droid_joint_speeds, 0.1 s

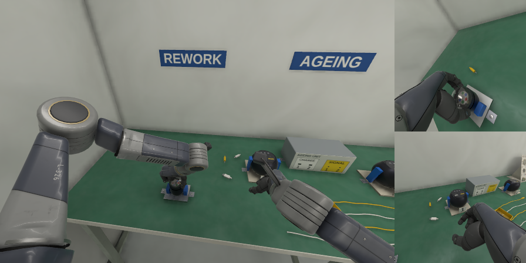R joints 44 63 -76 127 27 -101 110, 472 -125 943, 34 41 -85, 77 -64 0, 15, tips 15 26 124, 15 68 125, 6 43 74, -10 40 66, -21 39 60. L joints 18 106 -118 90 79 -87 134, 515 163 856, 0 0 -100, -47 -88 0, 52, tips 15 -13 124, 24 -79 125, 6 -79 125, -10 -43 56, -22 -41 51. Torso joints 493. Base. Camera 121 13 1374, 82 13 -56, 16 -99 0

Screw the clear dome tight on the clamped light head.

[-0.03, 0.03, 0.05, 0.00, 0.04, -0.04, 0.00, 0.85, 0.000, 0.000, 0.000, 0.000, 0.000, 0.000, 0.000, 0.000, 0.000, 0.000, 0.000, 0.000, 0.000, 0.000, 0.000, 0.87, 0.00, 0.27, 0.79, -1.00, 1.00, -1.37, 0.62, 0.000, 0.000, 0.000, 0.000, 0.000, 0.000, 0.000, 0.000, 0.000, 0.000, 0.000, 0.000, 0.000, 0.000, 0.000, -0.013, 0.000, 0.000, 0.00]
